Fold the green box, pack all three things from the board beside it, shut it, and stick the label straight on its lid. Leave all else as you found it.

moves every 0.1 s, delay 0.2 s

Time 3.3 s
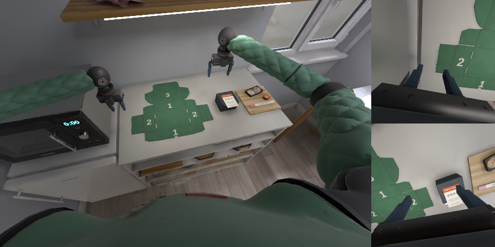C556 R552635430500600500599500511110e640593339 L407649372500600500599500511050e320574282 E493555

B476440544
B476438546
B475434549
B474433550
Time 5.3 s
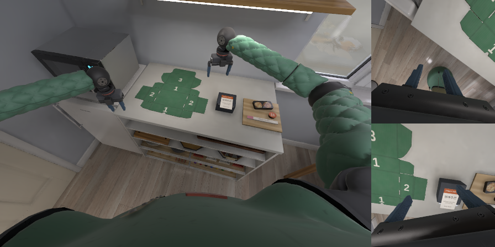C556 R551635431500600500599500511110e638593340 L406649373500600500599500511050e319574283 E493555

hold
hold
hold
hold
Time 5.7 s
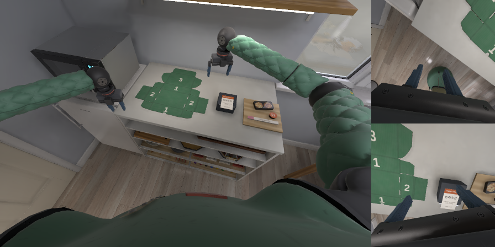C556 R551635430500600500599500511110e639593339 L407649373500600500599500511050e320574282 E493555

hold
hold
R500499498
R498499497500501502500
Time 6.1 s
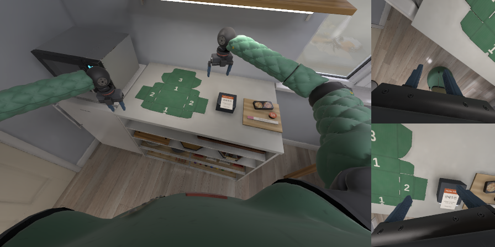C556 R551635430500600500599500511110e639593339 L407649373500600500599500511050e320574282 E493555

R494499497500502503500e494501504
R490500496500504505500e494499505
R487500495499505507500e495498505
R483502494498506508500e495500504
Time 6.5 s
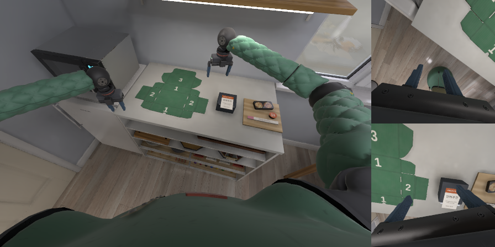C556 R549635430497600500600503509110e639593339 L407649373500600500599500511050e320574282 E493555

R480501493498507510500e495500504
R477500492497509511500e496499503
R474499490496511513500e497498503
R471498489495512514500e497498503
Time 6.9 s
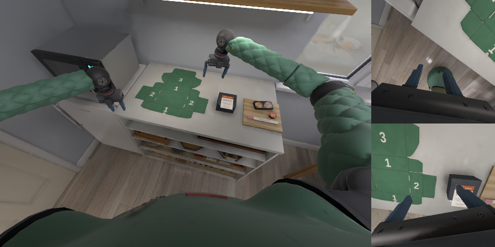C556 R540637427483598497598517498110e640592339 L407649373500600500599500511050e320574282 E493555

R469497487493514516500e498497503
R467495486491516517500e498499502
R467493486489517517500e498498502
R465491486487519518500e498497503
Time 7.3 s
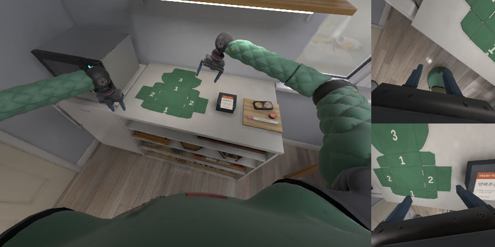C556 R529636423464593494592534479110e641590339 L407649373500600500599500511050e320574282 E493555

R465488486485521519500e499497502
R466485487482523520500e499497502
R466482488478525521500e499496502
R469481491476525520500e499497502
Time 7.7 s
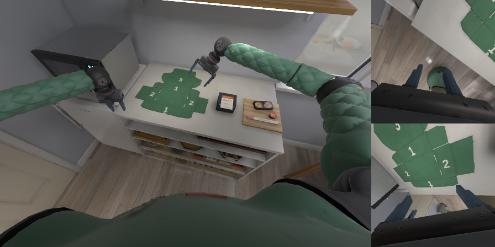C556 R514633418440579491570548447110e643587338 L407649373500600500599500511050e320574282 E493555

R472479494473527520500e500498501
R475477498469529520500e500497501
R479478502466529520500e500497501
R483479507464530520500e499498502
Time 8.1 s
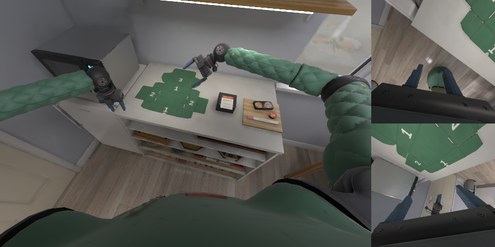C556 R501625415417556494530536412110e645584338 L407649373500600500599500511050e320574282 E493555

R486479512460531520500e498497503
R489481515459530520500e496498504
R491484517457529520500e494500505
R494488519456528520500e493503505
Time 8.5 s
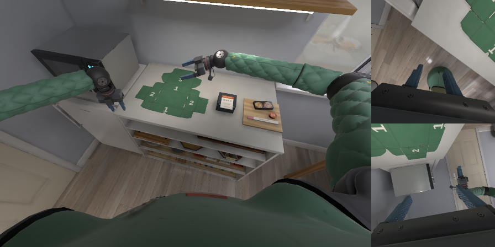C556 R494617419405531510484485402110e647580338 L407649373500600500599500511050e320574282 E493555

R496491521456527520500e491502507
R498495521456526520500
R499500520455526520500
R501504518455525520500
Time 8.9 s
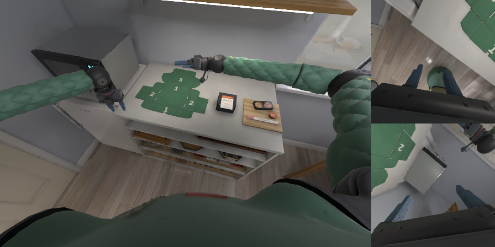C556 R491613428408518534465425444110e645579339 L407649373500600500599500511050e320574282 E493555

R503510517455525520500
R506515514456526519500e488498510
R508521511456527518500e488497510
R510525507457528518500e488497510
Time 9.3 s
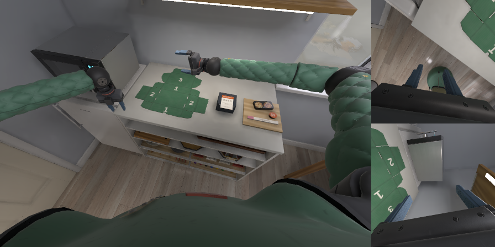C556 R492616436418521553483402512110e643578342 L407649373500600500599500511050e320574282 E493555

R511528502459528517500e488497510
R511530497460528516500e487495511
R512531493462528514500e489494510
R513532488464528512500e489493510
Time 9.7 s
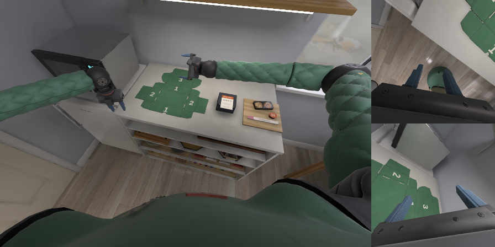C556 R496628438435539565523428566110e640577344 L407649373500600500599500511050e320574282 E493555

R514532484465528510500e488494510
R513529481467528509500e488494510
R513530476469528507500e488494510
R513528473471528505500e487496510
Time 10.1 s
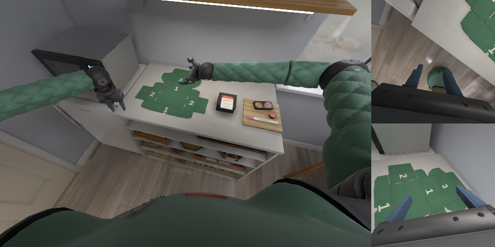C556 R501641434452563561562474574110e638575347 L407649373500600500599500511050e320574282 E493555

R513524471473527503500e488497509
R513521470474526502500e489497508
R514519469476525501500e489496508
R513517469478524499500e490498507
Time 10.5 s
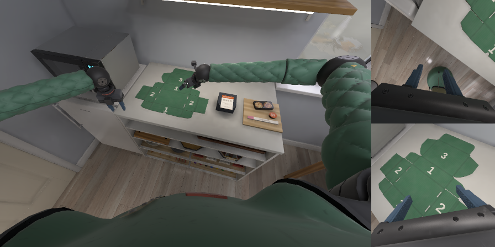C556 R506652423469583547588506548110e635572349 L407649373500600500599500511050e320574282 E493555

R512514469481522498500e489500507
R511510470483520497500e490497507
R511508471484519496500e490497507
R509505474485517496500e491500506
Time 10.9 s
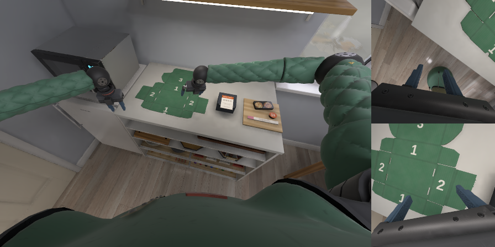C556 R511660409484595526599514509110e633571351 L407649373500600500599500511050e320574282 E493555

R509504475487515496500e492501505
R509503478489513496500e493502504
R508502480491511496500e493501504
R506501483492509497500e493501504
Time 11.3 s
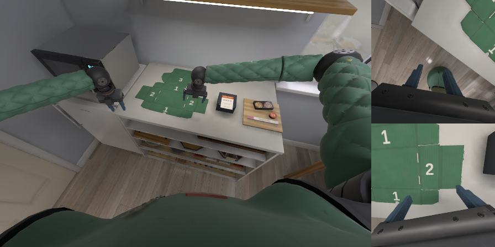C556 R514662400493599512599509486110e632569352 L407649373500600500599500511050e320574282 E493555

R505500486494507497500e492499505
R504499489496506497500
R503499492497504498500
R502499496498502499500
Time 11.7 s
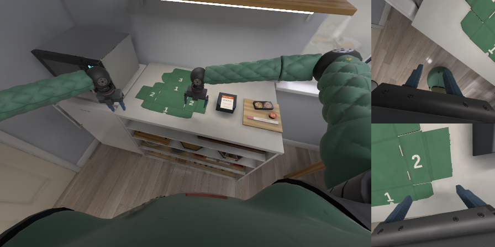C556 R516663393499600502596502474110e631569352 L407649373500600500599500511050e320574282 E493555

hold
hold
hold
hold
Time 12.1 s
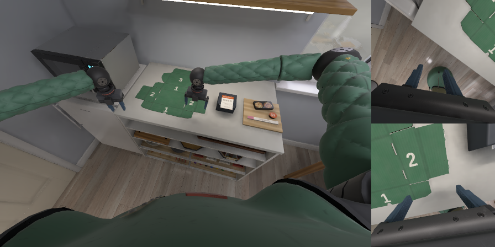C556 R517663392500600500596500471110e631569353 L407649373500600500599500511050e320574282 E493555

R501498498
R502497497
hold
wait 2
L501498499
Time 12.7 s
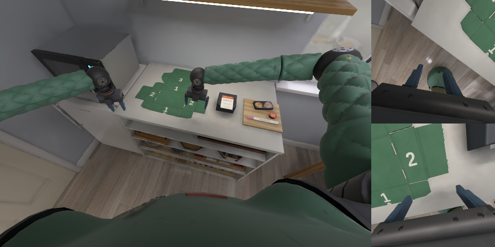C556 R517663392500600500596500471110e631569352 L407649373500600500599500511050e320574282 E493555

hold
R501498499e496505502 Le503505506
Re497507502 Le503508506
Re497508502 Le502509505
Re497508502 L501497499e502510505
Re498509502 Le502511506
Re498510502 Le502512506
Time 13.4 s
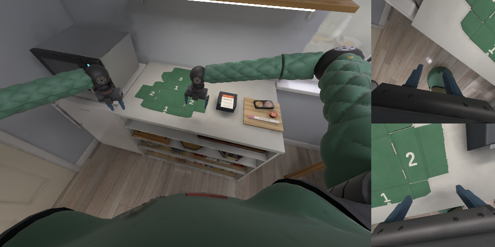C556 R517660392500600500596500471110e632568352 L407646373500600500599500511050e320574282 E493555

Re498511502 L501497499e502513506
Re498512502 Le502514506
R501498499e499513502 Le502516506
Re499514502 Le502516506
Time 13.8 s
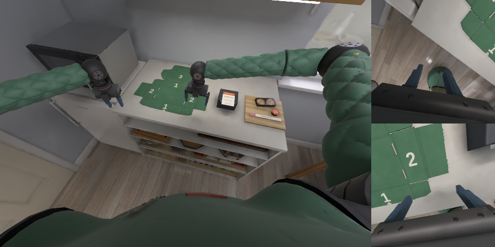C556 R517653392500600500596500471110e633564352 L407639373500600500599500511050e319571282 E493555

Re499514502 Le502516506
Re498514502 Le502517506
Re498515502 Le502518506
Re498515502 Le503518507
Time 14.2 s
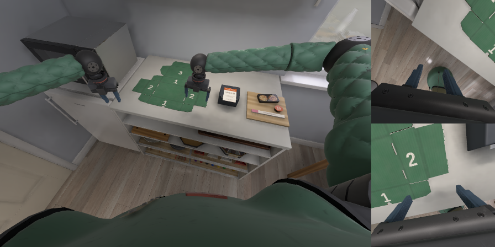C556 R517644392500600500596500471110e634560352 L407630373500600500599500511050e318568282 E493555

Re498515502 Le503518507
Re498515502 Le503518507
Re498515502 Le503518507
Re498515502 Le503517507
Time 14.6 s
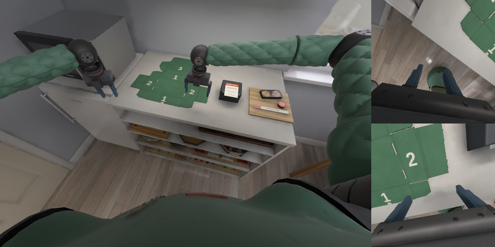C556 R517634392500600500596500471110e635556352 L407620373500600500599500511050e318565283 E493555

Re498515502 Le503516507
Re498514502 Le503516507
R501499499e498513502 Le503516507
Re497513502 Le503515507
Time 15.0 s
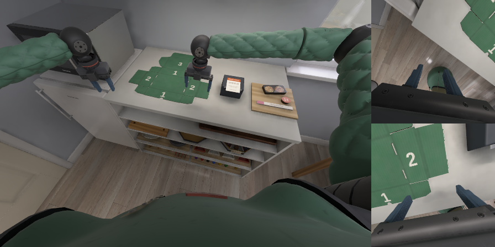C556 R517625392500600500596500471110e635551352 L407611373500600500599500511050e318562283 E493555

Re497512502 L502499499e503513507
Re497511502 Le503512507
Re498509502 Le503510507
R502500499 L501499499
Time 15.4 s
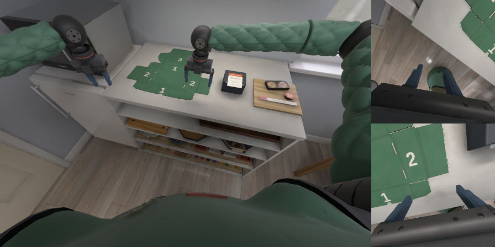C556 R517617392500600500596500471110e636547351 L407604373500600500599500511050e318559284 E493555

Re497508502 Le503508506
hold
L501500499
hold
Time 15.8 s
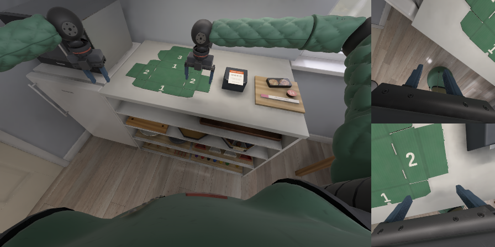C556 R517614392500600500596500471110e636546351 L407600373500600500599500511050e318557284 E493555

hold
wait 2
E503492
E512470
E521444
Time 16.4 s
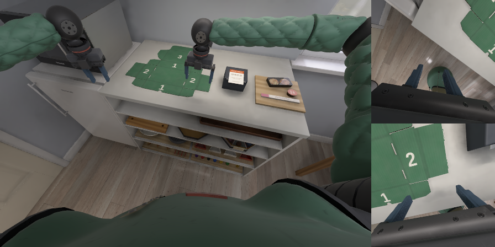C556 R517614392500600500596500471110e636545351 L407600373500600500599500511050e318557284 E493555

E527430
E523439
hold
hold
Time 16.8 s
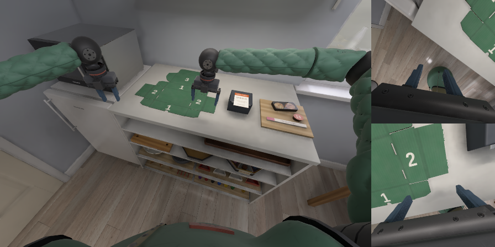C544 R530618387500600500593500463110e645550337 L419604377500600500600500503050e323561296 E498543

hold
hold
hold
hold
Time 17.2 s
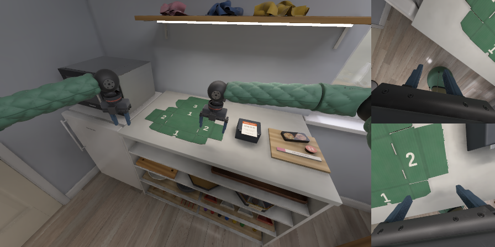C538 R536620385500600500592500460110e649552331 L424606379500600500600500499050e325563301 E500538

hold
R501513498500500500460 L509504518500503500468
R501526498500500501460 L517510538500505500465
R501532498500500501460 L522514549500506500500
R502526499500500500460 L522514549500506500482
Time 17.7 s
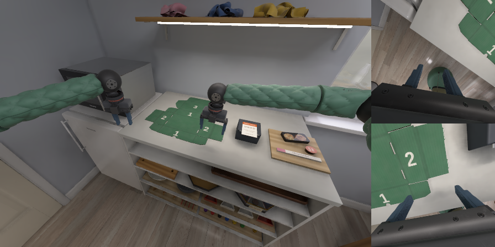C538 R536625385500600500592500460083e650555331 L428608387500600500600500495032e330565308 E500538

R501514497500500500460 L521513546501506500500
R500503497500500500460 L520512546501506500500e535507538
R500498497501500500471e498501502 L520511547501507500500
L520511548501507500496
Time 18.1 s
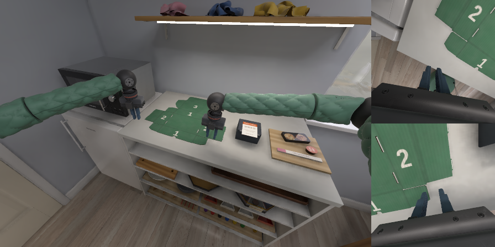C538 R536632384500600500592500460008e649558330 L436614406500600499599500487014e342568321 E500538

L521512547501506500500
L521515548501506500500
L520513548501506500500
L520512548501507500500
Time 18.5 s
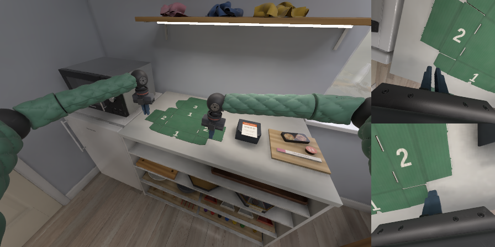C538 R536633384500600500592500460000e649558330 L444621426500600499597499478009e357571335 E500538

L520511547502507500500
L520512547502506500491e552504531
L520512547501506500500
R500498499 L520511547501506500500
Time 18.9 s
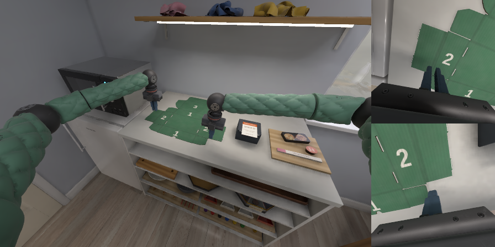C538 R536633384500600500592500460000e649558330 L452626446500600499595499469009e374572346 E500538

L519512546501506500500
L516511539501505501500
L510506524
L503500507502501500500
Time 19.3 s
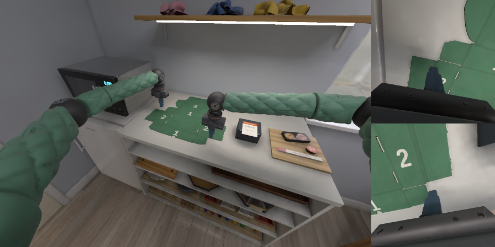C538 R535632384500600500592500460000e649558330 L460631465500600499592499461000e396572355 E500538

R499498498500500500500
hold
hold
L500499500
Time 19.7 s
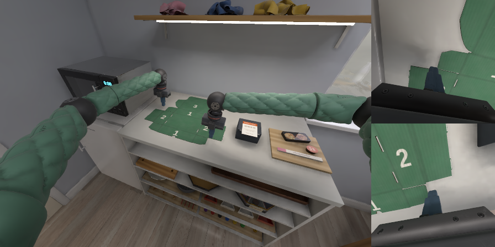C538 R536632384500600500592500460000e649558330 L461632467500600500592500460000e398573356 E500538

R499499500
R498499500
R498499500
hold
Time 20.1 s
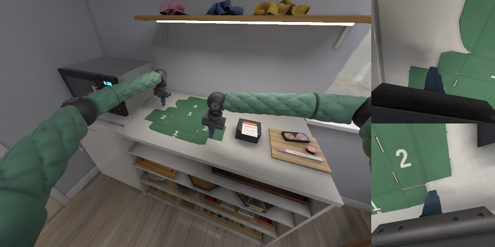C538 R535632384500600500592500460000e648558330 L461632467500600500592500460000e398573356 E500538

hold
hold
R499509499 L499509499
R499519499e494510505 L499520499500501500500e517510504
R499522499 L499523498
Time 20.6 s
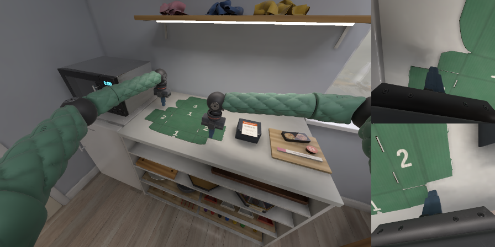C538 R535632384500600500592500460000e648558330 L461632467500600500592500460000e398573356 E500538

R498516501 L500515498
R497508503 L501507494
R498501507500499500500 L501501490500499500500
R504498510500496500500 L496499486500495500500
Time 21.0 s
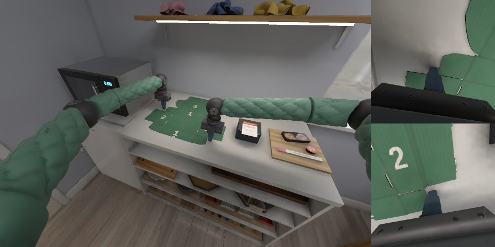C539 R535641385500600500592500460000e647562331 L461641467500600500591500459000e398576355 E500538

R511498512500492500500 L490498484500491500500
R515498514500489500500 L488498483500489500500
R516498515500488500500 L489498482500489500500
R515498516501489500500 L490499481500489499500
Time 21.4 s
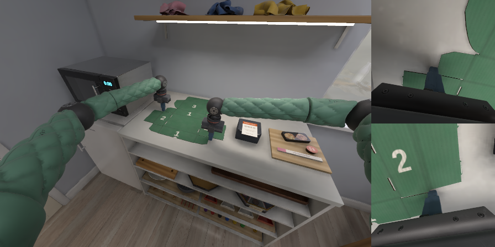C538 R538641389500600499594500467000e648561330 L459641462500600500595501468000e391577352 E500538

R514498516501489500500 L490498481499489499500
R513498517500489500500e496499503 L490498481499489500500e491504495
R512499517500489500500 L491498480500489500500e490503495
R511498518501489500500 L492498480500489500500e490504494
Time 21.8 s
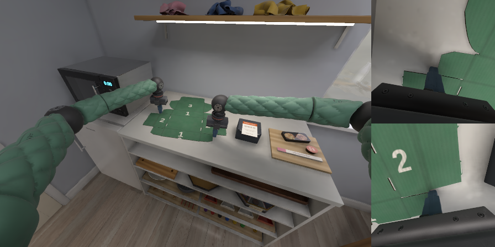C538 R545641396500600500599500483000e650561329 L455641455500600500599500483000e382578349 E500538

R510497517501490500500 L493497482500489499500e492505495
R507493510500493500500 L495493489
R504486503 L497486496499498500524
R502476508 L506476496
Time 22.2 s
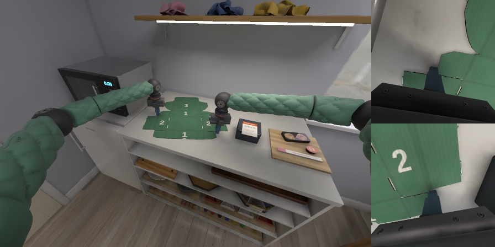C538 R550641403500600500600500498000e650560329 L451640448500600501600500499000e375578345 E500538

R501472520 L517471491500500500540
R500480535 L529479484500500500537
R501492545e472501522 L538492479500500500535e517500509
R501501550e467505525 L542500477
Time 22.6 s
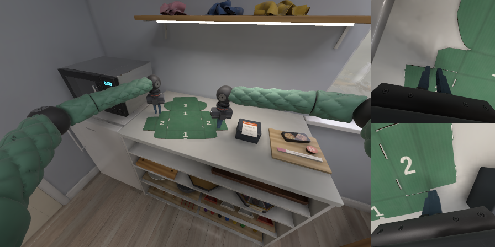C538 R550632410499600499600501500000e647557331 L455631445500600500600500499038e376575346 E500538

R501502550e466505525 L542500478500500500519
R501502550e463507525 L543499476
R501501550e461510525 L543501475500500500519
R500499550e457508525 L542497477
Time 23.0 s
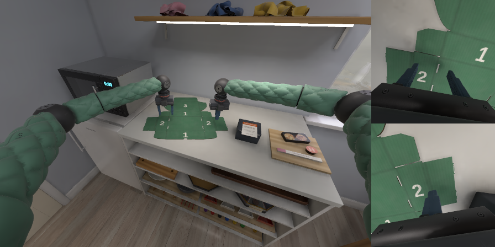C538 R551632430499600499600501499000e636557340 L473631436500600500600500499081e381575349 E500538

R501502546e456511525 L540502477
R501499528 L524497487
R500500510
hold
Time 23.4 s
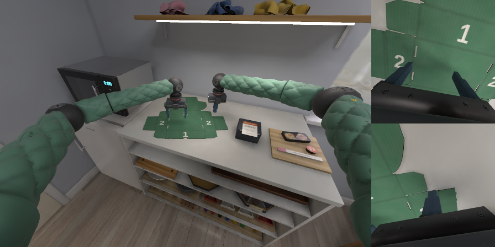C539 R552632450499600499600501499000e623557347 L490631426499600500600501499100e388576351 E500538

hold
hold
hold
R499499499
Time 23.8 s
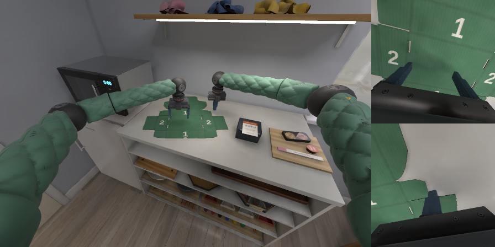C538 R552632451499600499600501499000e623557347 L491630426500600500600500499100e388576351 E500538

L499498499
R499498498
hold
hold
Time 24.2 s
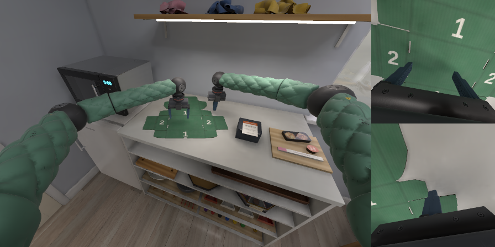C539 R552632451500600499600500499000e623557347 L490630426500600500600500499100e388576351 E500538

hold
R499507498 L499515498
R499516498 L499529498
R499519498 L499533498
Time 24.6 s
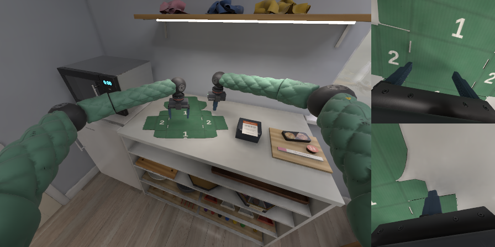C538 R551633451499600500600501499000e623558347 L490632426500600500600500499100e388577351 E500538

R499514499 L500521499
R496508498 L500514498
R494505499
R492502501
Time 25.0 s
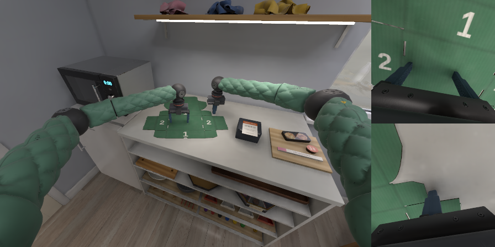C538 R551640451499600500600501499000e623562348 L490639427500600501600500499100e388582352 E500538

R494501501
R495498500
R496496499
R496493499
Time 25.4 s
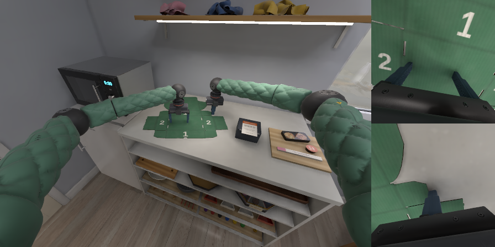C538 R549640452500600499600500499000e621563349 L490639428500600501600500499100e389582352 E500538

R496489499
R494485499e492495504
R492481499
R488478499
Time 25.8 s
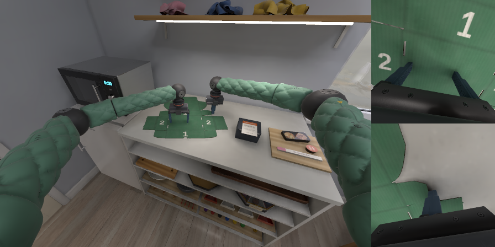C538 R549637452500600499600500499000e621561349 L490639428500600500600500499100e388582352 E500538

R484477499
R478477499
R472478499
R467484499501499504500e480498510
